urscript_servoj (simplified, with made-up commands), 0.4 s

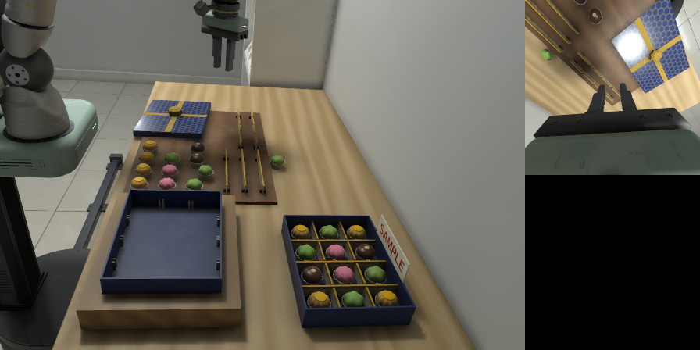R joints -1 14 5 101 -1 66 -48, 508 43 199, -1 0 -100, -81 59 1, 26. Torso joints 447. Base. Camera 489 -1022 528, 12 84 -52, 99 -9 8
servoj([-0.0115, 0.2433, 0.0944, 1.7558, -0.0260, 1.1521, -0.8312])
rq_move(194)
set_torso([0.447])
set_base([0.000, 0.000, 0.0000])

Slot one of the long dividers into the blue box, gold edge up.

servoj([0.0480, 0.3531, 0.1277, 1.7174, -0.0481, 1.0746, -1.1564])
